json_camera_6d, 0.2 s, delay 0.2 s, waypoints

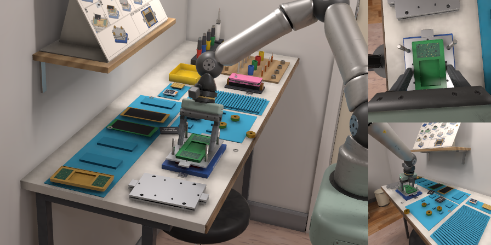R 33 60 1720, -17 98 8, -94 -18 27, 79. Camera 839, 5 -90 -43
{"arm": {"position": [0.033, 0.060, 1.720], "rotation": [-0.282, 0.026, -0.959, -0.945, -0.183, 0.272], "gripper": 0.079}}

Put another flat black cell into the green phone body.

{"arm": {"position": [0.033, 0.057, 1.719], "rotation": [-0.285, 0.034, -0.958, -0.944, -0.181, 0.275], "gripper": 0.079}}
